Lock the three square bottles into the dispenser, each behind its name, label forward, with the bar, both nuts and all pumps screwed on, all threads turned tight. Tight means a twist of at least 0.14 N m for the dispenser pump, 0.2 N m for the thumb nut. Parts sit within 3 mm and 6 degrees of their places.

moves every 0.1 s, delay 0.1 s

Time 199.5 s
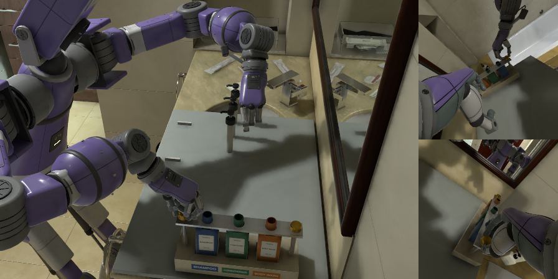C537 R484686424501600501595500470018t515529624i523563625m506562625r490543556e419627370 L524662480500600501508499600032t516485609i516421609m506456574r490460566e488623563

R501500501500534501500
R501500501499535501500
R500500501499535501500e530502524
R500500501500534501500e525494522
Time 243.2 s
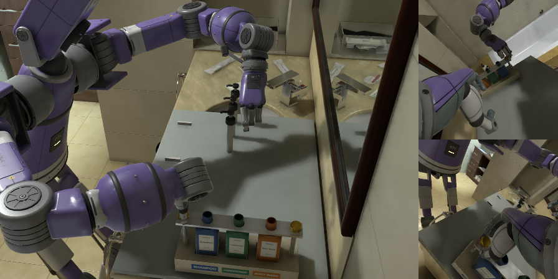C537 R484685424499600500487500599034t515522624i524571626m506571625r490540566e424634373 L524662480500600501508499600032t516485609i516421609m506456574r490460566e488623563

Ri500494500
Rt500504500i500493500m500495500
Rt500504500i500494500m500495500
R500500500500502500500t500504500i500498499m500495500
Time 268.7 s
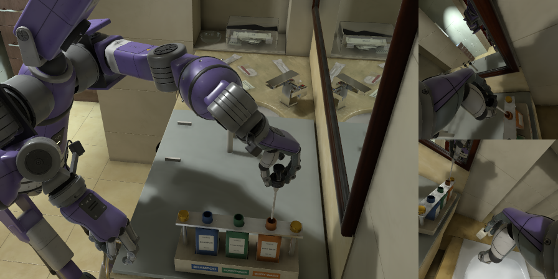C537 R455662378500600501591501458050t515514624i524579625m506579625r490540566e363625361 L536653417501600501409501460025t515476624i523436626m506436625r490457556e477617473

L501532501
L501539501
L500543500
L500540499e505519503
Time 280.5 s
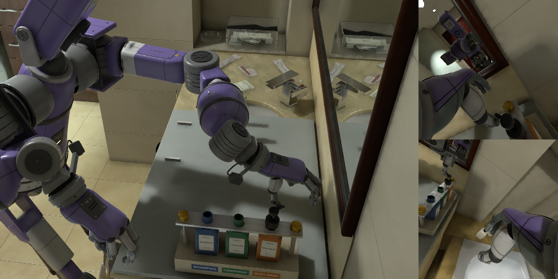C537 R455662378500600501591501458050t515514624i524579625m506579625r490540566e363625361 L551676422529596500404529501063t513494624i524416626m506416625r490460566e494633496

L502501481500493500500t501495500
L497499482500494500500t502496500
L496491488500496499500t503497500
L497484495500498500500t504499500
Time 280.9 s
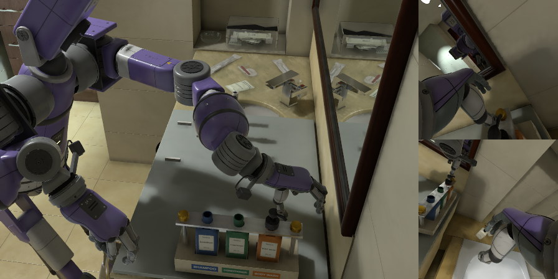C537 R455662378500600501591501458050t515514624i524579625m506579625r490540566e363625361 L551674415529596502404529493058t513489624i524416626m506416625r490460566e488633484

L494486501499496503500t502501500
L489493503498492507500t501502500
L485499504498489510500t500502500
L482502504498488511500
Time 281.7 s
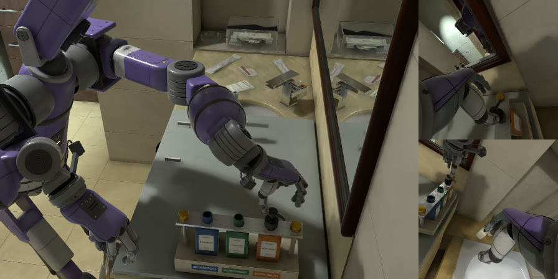C537 R455662378500600501591501458050t515514624i524579625m506579625r490540566e363625361 L538672418504600500406504466060t515490624i524416626m506416625r490460566e485630480

L494502502
L497501501500498502500
hold
hold
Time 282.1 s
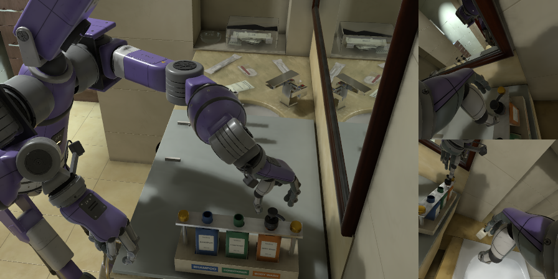C537 R455662378500600501591501458050t515514624i524579625m506579625r490540566e363625361 L536673418499600500408499462060t515490624i524416626m506416625r490460566e484630479

hold
L501508499t500494500i500504500m500505500
L501516499
L500524499i500505500m500505500
L501526499500501499500t500496500i500505500m500505500
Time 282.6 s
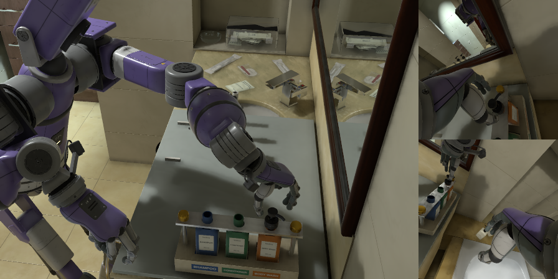C537 R455662378500600501591501458050t515514624i524579625m506579625r490540566e363625361 L536677418499600500408500462051t515486624i524419626m506420625r490460566e484633479

L501523500t500496500i500505500m500505500
L500516500i500505500m500505500
L500508499t500497500i500505500m500505500
Lt500496500i500506500m500505500
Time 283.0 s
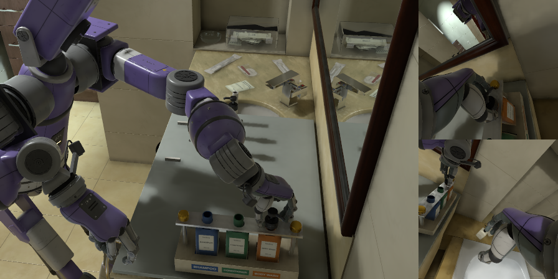C537 R455662378500600501591501458050t515514624i524579625m506579625r490540566e363625361 L536686418500600500407500462041t515482624i524425626m506425625r490460566e484637479

L500500500i500506500m500505500
Lt500496500i500506500m500505500
Lt500496500i500506500m500505500
Lt500496500i500506500m500505500
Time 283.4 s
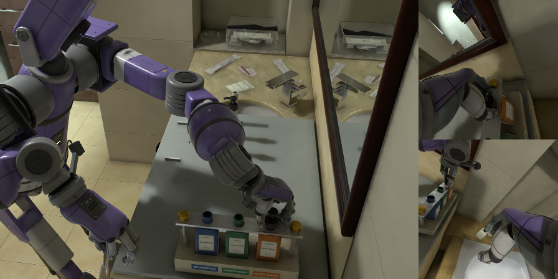C537 R455662378500600501591501458050t515514624i524579625m506579625r490540566e363625361 L537686418500600500407500462031t515478624i524433626m506432625r490460566e484637479

Lt500501500i500506500m500505500
L500500500500501500500i500504500m500501500
L500500500500507500500t500489498i499504498m500504498r500500499
L500500500500514500500t502476494i499507497m500508496r500500497
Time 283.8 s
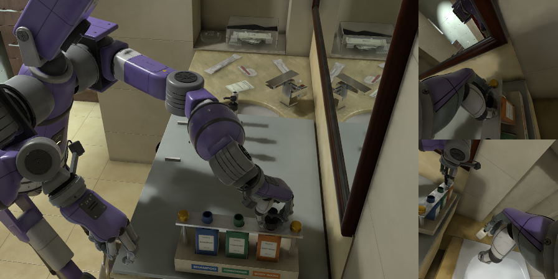C537 R455662378500600501591501458050t515514624i524579625m506579625r490540566e363625361 L537686418500600500407500464028t515479625i524438626m506435625r490460566e485637480

L500500500500517500500t502470491i498511496m500511495
L500500500500518500500t502473491i498513496r500500497e512498520
L500500500500517500500t501473491i498514495m499513494r500500497
L500500501500517501500
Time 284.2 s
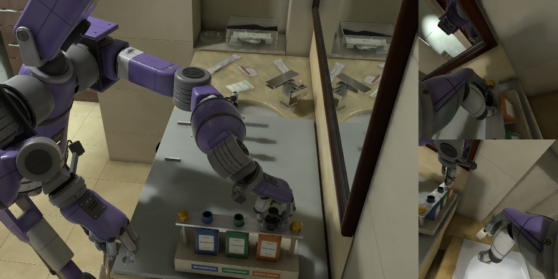C537 R455662378500600501591501458050t515514624i524579625m506579625r490540566e363625361 L536686418501600500401501488023t516474624i524437625m506435625r490460562e490637488

L500500501500518501500r500500497
L501500501500518500500
L501499501500517500500m500513495r500499497
L501499501500517500500
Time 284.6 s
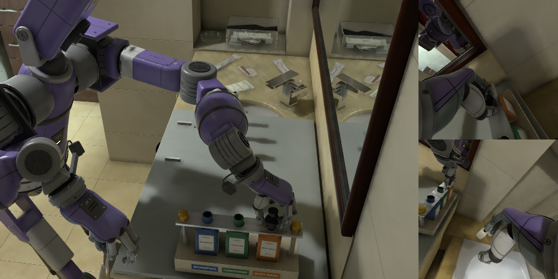C537 R455662378500600501591501458050t515514624i524579625m506579625r490540566e362625361 L536686418500600501401500514023t517474624i524437625m505436625r490460559e493638495

L501499501499517500500
L501499501499518500500t499474491r500499499
L501499501500517500500e505497513
L501499501500517500500
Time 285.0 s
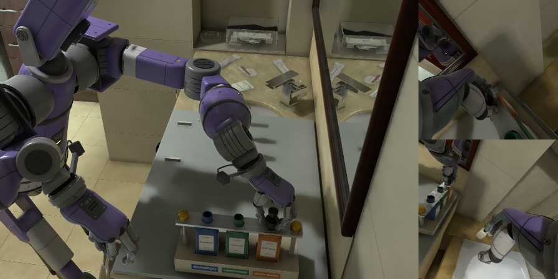C537 R455662378500600501591501458050t515514624i524579625m506579625r490540566e363625361 L536686418500600500408500539023t518475624i524437625m506436625r490459557e495638502

L501499501500517500500t497474491m500512495r500499499
L501499501500517500500
L501499501500516500500
L501499501500515500500t494474491
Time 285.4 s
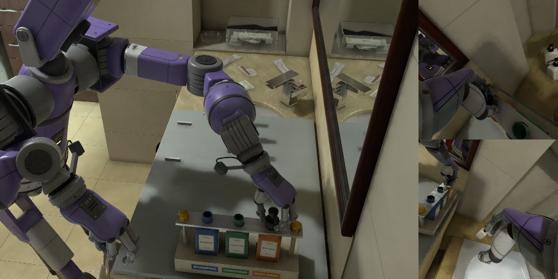C537 R455662378500600501591501458050t515514624i524579625m506579625r490540566e363625361 L536686418500600501420500560022t520474624i524437625m506437625r490457556e497639506

L501499500500510500500
hold
hold
L501499501499506500500t492474491r500499500
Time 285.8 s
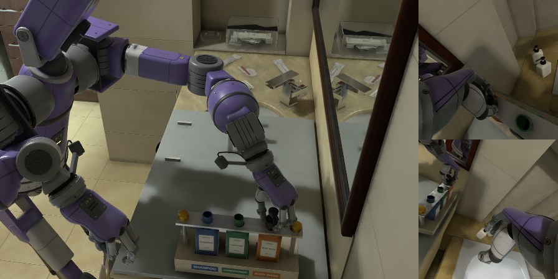C537 R455662378500600501591501458050t515514624i524579625m506579625r490540566e363625361 L536686418500600501427500568022t520474624i524437625m506437625r490457556e497639506

L501499501500510500500
L501499501500507500500
L501499501500503500500t490474491
hold
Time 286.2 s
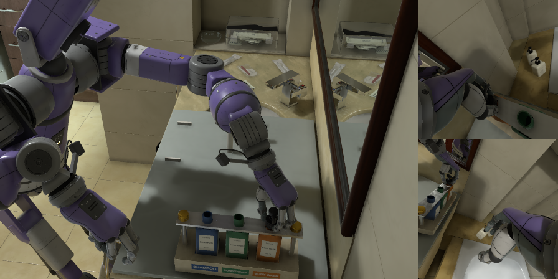C537 R455662378500600501591501458050t515514624i524579625m506579625r490540566e363625361 L536686418500600500433500574022t520474624i524437625m506437625r490456556e497640507

hold
Lt494487497i499507498m500506498
Lt501500500i500500501m500501500
Lt500501500i500499500m500499500
Lt500501500i500499500m500498500
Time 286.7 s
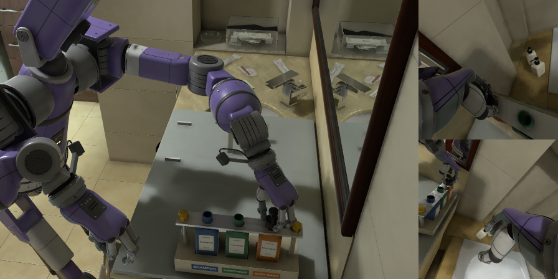C537 R455662378500600501591501458050t515514624i524579625m506579625r490540566e363625361 L537686418500600500433500574025t522476624i524435626m505436625r490456556e497640508

Lt499502499i500498499m500498499
L500500500t499502500i500498500m500497500
Lt496508500i500489499m500491500r500502504
Lt496512500i499484499m500486500r500503506
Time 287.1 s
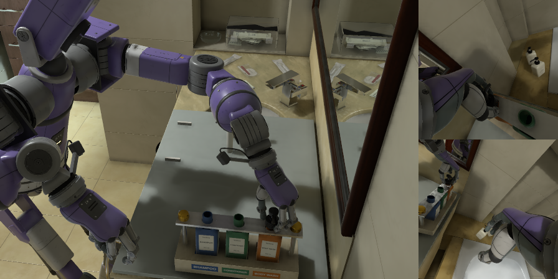C537 R455662378500600501591501458050t515514624i524579625m506579625r490540566e363625361 L537686418500600500433500575033t520479624i524431626m505432625r490457557e497640508

Lt496515500i499482500m501482500r500503507
Lt497511500i499488500m501486500r500501505
Lt498506500r500500504
Li500498500
